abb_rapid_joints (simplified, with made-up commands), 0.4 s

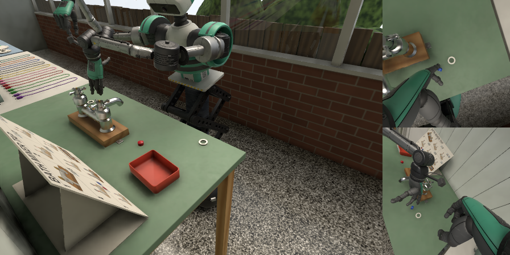R joints 86 59 -19 100 89 -111 2, 465 -322 1163, -1 0 -100, 85 53 0, 18, tips 15 24 124, 15 70 125, 6 44 74, -10 40 66, -21 39 59. L joints 105 -1 -81 67 104 -89 86, 443 -180 978, -70 -36 -62, -65 -5 76, 96, tips 14 36 106, 27 -141 100, 4 -94 125, -13 -131 105, -31 -125 83. Torso joints 184. Base. Camera 943 839 1380, -61 -56 -56, -66 75 -4
T_ROB_R: MoveAbsJ [85.8,59.3,-18.9,99.8,88.6,-111.2,2.2], v10, fine, tool0;
T_ROB_R: g_MoveTo 18.2;
T_ROB_R: Set_thumb [15.0,23.6,124.2];
T_ROB_R: Set_index [15.0,70.0,125.5];
T_ROB_R: Set_middle [6.0,43.5,74.3];
T_ROB_R: Set_ring [-10.0,40.4,66.1];
T_ROB_R: Set_little [-21.2,38.8,59.4];
T_ROB_L: MoveAbsJ [105.1,-0.9,-80.7,66.8,104.3,-89.4,86.0], v10, fine, tool0;
T_ROB_L: g_MoveTo 96.0;
T_ROB_L: Set_thumb [13.8,36.2,106.1];
T_ROB_L: Set_index [26.8,-141.3,99.8];
T_ROB_L: Set_middle [4.1,-93.7,125.0];
T_ROB_L: Set_ring [-12.6,-131.1,104.7];
T_ROB_L: Set_little [-31.0,-125.1,83.1];
Set_torso [184.1];
Set_base [0.0,0.0,0.0];

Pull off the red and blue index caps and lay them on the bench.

T_ROB_R: MoveAbsJ [85.7,59.3,-18.9,99.8,88.6,-111.1,2.1], v10, fine, tool0;
T_ROB_R: g_MoveTo 17.7;
T_ROB_R: Set_index [14.6,70.3,125.5];
T_ROB_R: Set_middle [6.0,43.4,74.2];
T_ROB_R: Set_ring [-10.1,40.3,65.6];
T_ROB_R: Set_little [-20.9,38.8,59.4];
T_ROB_L: MoveAbsJ [112.9,2.3,-77.6,71.2,105.1,-93.1,80.1], v200, fine, tool0;
T_ROB_L: Set_thumb [13.8,36.3,106.0];
T_ROB_L: Set_index [27.0,-143.6,96.6];
T_ROB_L: Set_middle [4.0,-93.5,125.0];
T_ROB_L: Set_ring [-12.7,-131.2,104.6];
T_ROB_L: Set_little [-31.7,-125.3,83.4];
